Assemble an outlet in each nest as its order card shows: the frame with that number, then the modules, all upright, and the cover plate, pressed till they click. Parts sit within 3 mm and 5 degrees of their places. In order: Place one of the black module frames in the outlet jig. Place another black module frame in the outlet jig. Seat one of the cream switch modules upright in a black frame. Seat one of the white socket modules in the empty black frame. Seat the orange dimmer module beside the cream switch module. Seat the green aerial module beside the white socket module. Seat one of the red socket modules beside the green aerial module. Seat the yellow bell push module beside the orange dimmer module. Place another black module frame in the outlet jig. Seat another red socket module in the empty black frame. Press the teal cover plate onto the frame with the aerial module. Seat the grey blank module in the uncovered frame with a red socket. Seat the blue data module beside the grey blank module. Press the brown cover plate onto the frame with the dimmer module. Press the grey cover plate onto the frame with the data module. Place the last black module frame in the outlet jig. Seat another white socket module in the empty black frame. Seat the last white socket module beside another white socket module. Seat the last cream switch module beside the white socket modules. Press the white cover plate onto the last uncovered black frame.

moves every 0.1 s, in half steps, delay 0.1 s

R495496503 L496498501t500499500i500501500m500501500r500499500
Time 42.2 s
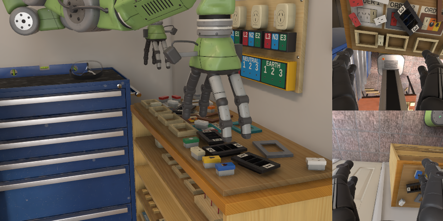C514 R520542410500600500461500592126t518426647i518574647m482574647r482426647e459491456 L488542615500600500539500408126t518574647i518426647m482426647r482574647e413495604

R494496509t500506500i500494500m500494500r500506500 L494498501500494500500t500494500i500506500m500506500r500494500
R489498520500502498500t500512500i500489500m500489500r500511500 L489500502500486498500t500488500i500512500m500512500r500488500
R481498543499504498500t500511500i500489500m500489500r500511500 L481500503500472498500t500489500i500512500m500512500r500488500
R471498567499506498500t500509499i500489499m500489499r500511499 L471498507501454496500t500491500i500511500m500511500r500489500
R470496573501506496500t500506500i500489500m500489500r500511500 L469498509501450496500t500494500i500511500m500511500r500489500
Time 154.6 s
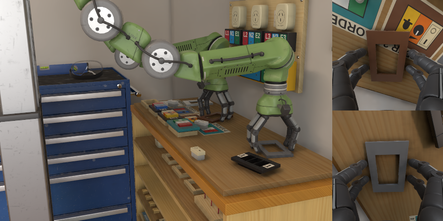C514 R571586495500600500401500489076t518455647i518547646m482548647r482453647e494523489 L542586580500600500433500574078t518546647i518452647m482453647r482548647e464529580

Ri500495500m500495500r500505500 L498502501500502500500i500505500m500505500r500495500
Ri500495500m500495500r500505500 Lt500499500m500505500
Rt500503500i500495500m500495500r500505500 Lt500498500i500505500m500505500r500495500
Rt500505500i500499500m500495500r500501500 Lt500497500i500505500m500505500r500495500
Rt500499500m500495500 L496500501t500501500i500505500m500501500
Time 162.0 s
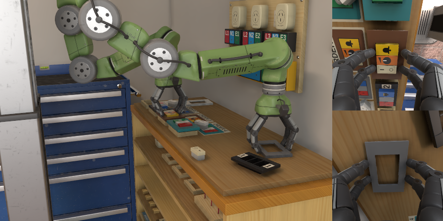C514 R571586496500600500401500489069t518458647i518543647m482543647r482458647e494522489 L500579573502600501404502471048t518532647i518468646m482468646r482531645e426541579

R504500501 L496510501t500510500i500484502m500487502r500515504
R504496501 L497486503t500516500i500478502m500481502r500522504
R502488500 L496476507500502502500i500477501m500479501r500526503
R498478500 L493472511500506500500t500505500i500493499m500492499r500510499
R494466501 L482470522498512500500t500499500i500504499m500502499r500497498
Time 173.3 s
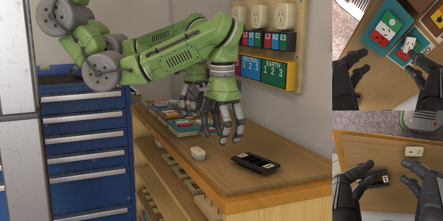C514 R533569468500600501459499591050t518467646i518533647m482534646r482466647e459529484 L524569533500600500559500581075t518545647i518455647m482455647r482545647e453522566

R510498461498512500500 L558500391499538498500e574452434
R502496482 L550506407497534497500e559458442
R499496498498502500500 L540510428497526497500
L526512451497518497500
L517506471497510497500
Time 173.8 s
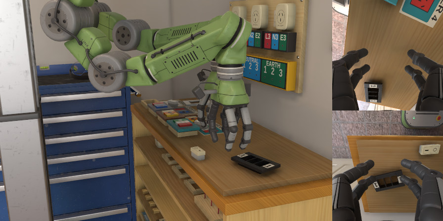C514 R535569460500600500466500594050t518467646i518533647m482534646r482466647e464529482 L537571507499600501580500559075t518545647i518455647m482455647r482545647e471510549

L507504489498504500500
L502500500498502500500
hold
hold
hold
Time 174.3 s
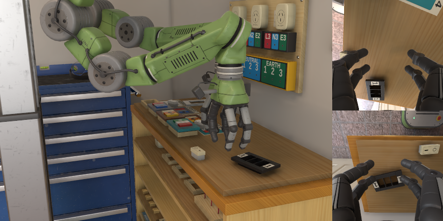C514 R535569460500600500466500594050t518467646i518533647m482534646r482466647e464529482 L539572505500600500583500556075t518545647i518455647m482455647r482545647e474508546

L498498501
L497498503
R495498503
L497498503
hold
hold
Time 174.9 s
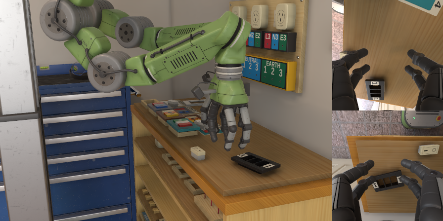C514 R534569461500600500466500594050t518467646i518533647m482534646r482466647e464529482 L539572505500600500583500556075t518545647i518455647m482455647r482545647e474508546

hold
B500497500
B500489500
B500477500
B500466500
R502504490 B501458499
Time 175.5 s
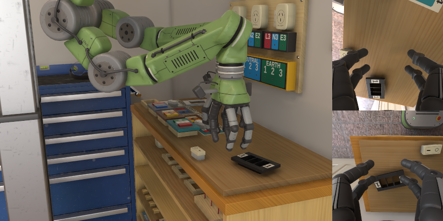C514 R535568458500600499466501594050t518467646i518533647m482534646r482466647e465529478 L540572502500600499583501556075t518545647i518455647m482455647r482545647e475508542

B501452499
L499500496 B500450499
B500452500
B500457500
B500465499
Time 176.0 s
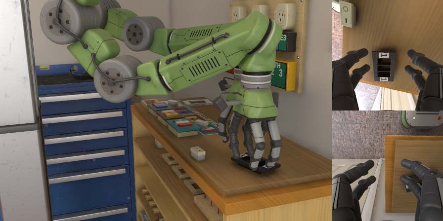C514 R544570431500600500466500594050t518467646i518533647m482534646r482466647e473529454 L549573476500600500583500556075t518545647i518455647m482455647r482545647e483508518

B500475499
B501487500
hold
hold
hold
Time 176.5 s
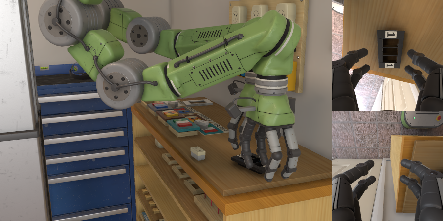C514 R548569421500600500466500594050t518467646i518533647m482534646r482466647e477529443 L552572465500600500583500556075t518545647i518455647m482455647r482545647e486508508

hold
hold
hold
hold
hold
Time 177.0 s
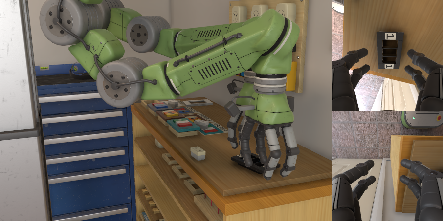C514 R547569421500600500466500594050t518467646i518533647m482534646r482466647e477529443 L552572466500600500583500556075t518545647i518455647m482455647r482545647e487508507

hold
hold
L498508501
L500520502
L501526502
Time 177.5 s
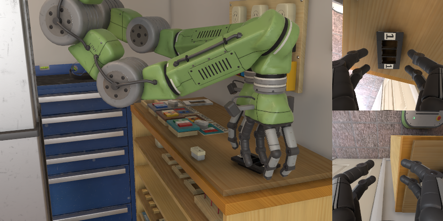C514 R547569422500600500466500594050t518467646i518533647m482534646r482466647e477529443 L552573466500600500583500556075t518545647i518455647m482455647r482545647e487508508

L503526505
L501526504
L499528506
L499522504
L498518501t500498500i500503500m500503500r500498500
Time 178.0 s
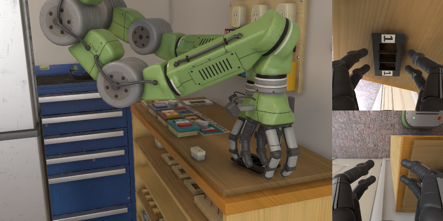C514 R547569421500600500466500594050t518467646i518533647m482534646r482466647e477529443 L553581467499600500583500556075t518545647i518455647m482455647r482545647e488509507

L498512501t500495500i500505500m500505500r500495500
L498506501i500505500
Lt500495500i500505500m500505500r500495500
Lt500495500i500505500m500505500r500495500
Lt500495500i500505500m500505500r500495500
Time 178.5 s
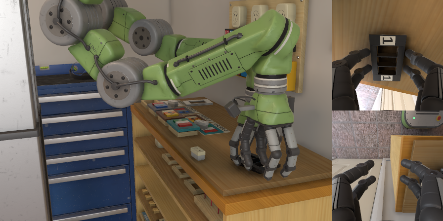C514 R547569421500600500466500594050t518467646i518533647m482534646r482466647e477529443 L553584467500600500583500556065t518540647i518459647m482460647r482541647e488510507

Lt500500499i500501500m500501500r500495500
Lt500497499i500504499m500504499r500496499
L498490501t500493499i500510499m500510499r500491499
L498478501t500489499i500515498m500516498r500486498
L498460501t500490499m500515498r500486498
L497446503
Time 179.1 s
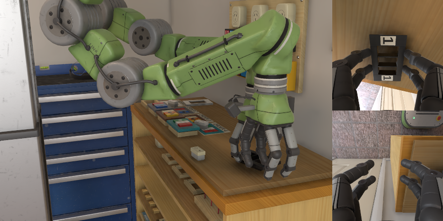C514 R547569421500600500466500594050t518467646i518533647m482534646r482466647e477529443 L553581467500600500583500556059t518538646i518462646m482463647r482538647e488510508

L494444509
L489454520
L480470540500502500500
L472486563500504500500
R498498501 L460496589502504500500
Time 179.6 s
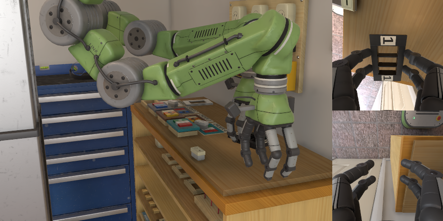C514 R547569421500600500466500594050t518467646i518533647m482534646r482466647e477529443 L550570473500600499583500555059t518538646i518462646m482463647r482538647e484510511

L453498610502504500500
L447500625500506500500
L443502630500506502500
L445502631501506502500
L449502632504508501500
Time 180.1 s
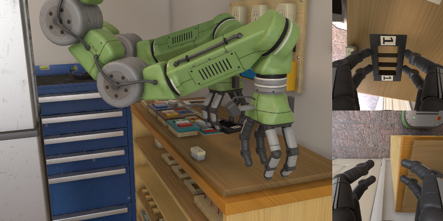C514 R547569422500600500466500594050t518467646i518533647m482534646r482466647e477529443 L538570504501600499586500551059t518538646i518462646m482463647r482538647e467520528

L451502632502508500500
L453502635501506502500
L455500635501506502500
Re500502500 L457500636504506501500e457488524
L457502636504506501500
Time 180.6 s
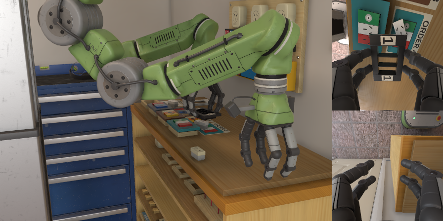C514 R547569421500600500466500594050t518467646i518533647m482534646r482466647e477529443 L526570539501600498589500546059t518538646i518462646m482463647r482538647e451522540

L457502636502506500500
L453502635502506500500
L449502634502506500500
L443502630502506500500
L439502631504508501500
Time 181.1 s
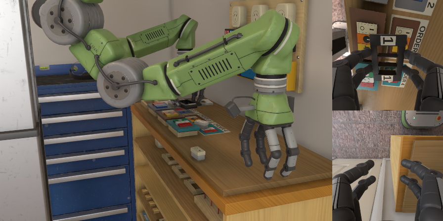C514 R547569422500600500466500594050t518467646i518533647m482534646r482466647e477529443 L514570574501600498591500541059t518538646i518462646m482463647r482538647e443520544

L435500630503508503500
L432500627501506502500
L432500627502506500500
L430502627502506500500
L428504625502506500500
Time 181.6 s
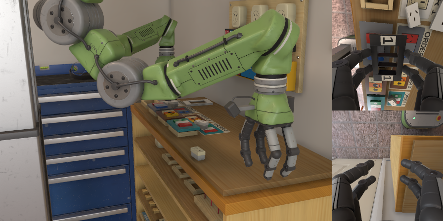C514 R547569422500600500466500594050t518467646i518533647m482534646r482466647e477529443 L497570608501600499594500535059t518538646i518462646m482463647r482538647e444517551

L430506619502506500500
L440512601504506501500
L451516581
L466516555502502500500
L479510534502502500500
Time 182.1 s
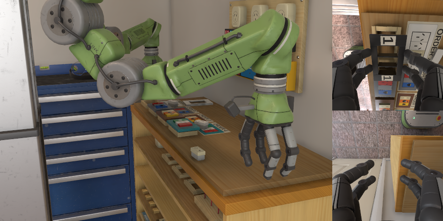C514 R547569422500600500466500594050t518467646i518533647m482534646r482466647e477529443 L481573635500600499595500531059t518538646i518462646m482463647r482538647e447516565

L490504516
hold
hold
hold
hold
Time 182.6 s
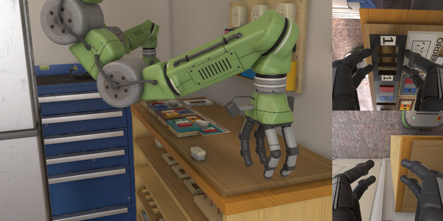C514 R547569422500600500466500594050t518467646i518533647m482534646r482466647e477529443 L480574638500600500595500530059t518538646i518462646m482463647r482538647e447516569

hold
L499500496
hold
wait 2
L499506498
L499514498
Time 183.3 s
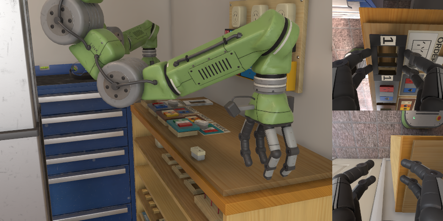C514 R547569422500600500466500594050t518467646i518533647m482534646r482466647e477529443 L480574638500600500595500530059t518538646i518462646m482463647r482538647e447516568

L499518496
L499518496
L499518496
L499518496500500502500
L499516496
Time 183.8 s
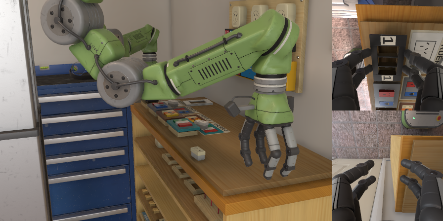C514 R547569422500600500466500594050t518467646i518533647m482534646r482466647e477529443 L480579637500600500595500530059t518538646i518462646m482463647r482538647e447518568

L499514498t500493499i500510499m500510499r500490499
L498508500t500498500i500503500m500504500r500496500
L498504500t500501500i500499500m500499500r500501500
L498500500t500501500i500499500m500499500r500501500
Lt500502500i500498500m500498500r500502500
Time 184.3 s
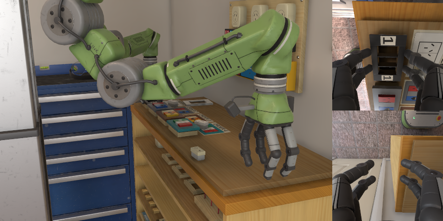C514 R547569422500600500466500594050t518467646i518533647m482534646r482466647e477529443 L480583637499600499595501530061t518538647i518461647m482462647r482539647e447519568

Lt500502500i500498500m500498500r500502500
Lt500505500i500495500m500495500r500505500
Lt500504500i500496500r500504500
hold
hold
L498490500
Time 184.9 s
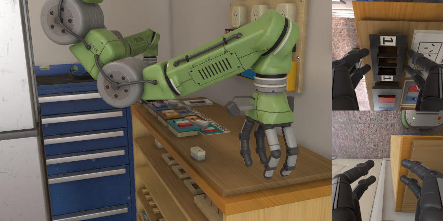C514 R547569422500600500466500594050t518467646i518533647m482534646r482466647e477529443 L480583637499600499595501530071t518544647i518456647m482456647r482544647e447519568

L498482500
L499466498
L501454494498502500500t500498500i500502500m500501500r500499500
L508456483498506500500t500495500i500507500m500507500r500493500
L516468469500512500500i500505500m500510500r500490500
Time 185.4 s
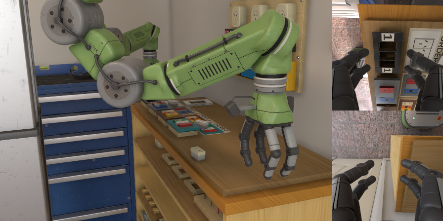C514 R547569422500600500466500594050t518467646i518533647m482534646r482466647e477529443 L481575636500600499596501529070t518543647i518457647m482456647r482544647e447517568

L529482447500518500500t500495500i500505500m500505500r500495500
L543492426500526500500t500495500i500505500m500505500r500495500
L553498408500532500500t500495500i500505500
Re500502500 L561500395498536500500t500498499m500505499r500495499e492496449
Re500504500 L564500388499538498500t500499500i500501500m500501500r500499500e491494453
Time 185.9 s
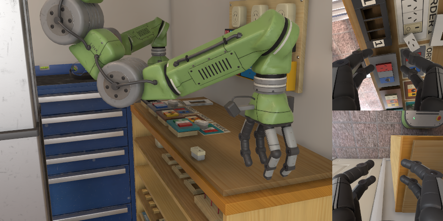C514 R547569422500600500466500594050t518467646i518533647m482534646r482466647e477529443 L491572618499600500600501507054t518535647i518465647m482465647r482535647e446516558

L567498387499540498500t500499500i500501500m500501500
L565500386498540500500r500501500
L566500389498540500500
L566500389499540498500
L564500388499540498500
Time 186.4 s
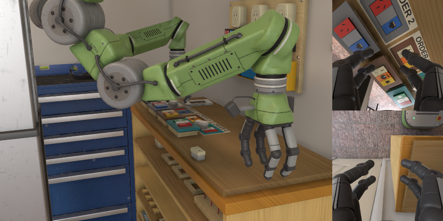C514 R547569422500600500466500594050t518467646i518533647m482534646r482466647e477530443 L509571588499600501596501471052t518534646i518466647m482467647r482534646e444516548

L564500390498538500500
L563500392498536500500
L556500407499532498500
L545502425497528497500
L532502446496520499500
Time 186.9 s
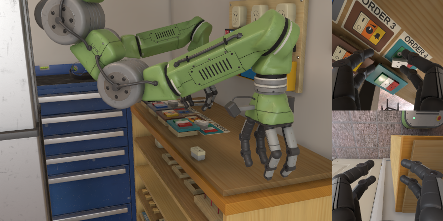C514 R547569422500600500466500594050t518467646i518533647m482534646r482466647e477530443 L526572560499600501581501441052t518534646i518466647m482467647r482534646e450516545

L518500467498512500500
L506500485
L501498496
hold
hold
hold
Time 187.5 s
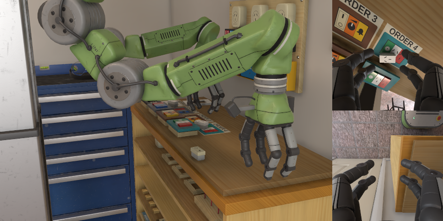C514 R547569422500600500466500594050t518467646i518533647m482534646r482466647e477530443 L530572554500600500576500435052t518534646i518466647m482467647r482534646e454516544

hold
hold
L498500501
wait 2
L498508501
L498518501
L498522500500500498500
L498524500
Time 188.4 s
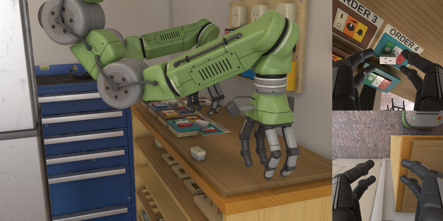C514 R547569422500600500466500594050t518467646i518533647m482534646r482466647e477530443 L530574554500600500576500435052t518534646i518466647m482467647r482534646e453517544

L498524500
L498524500
L498520500
L498516500t500497500i500503500m500503500r500497500
L498510500t500495500i500505500m500505500r500495500
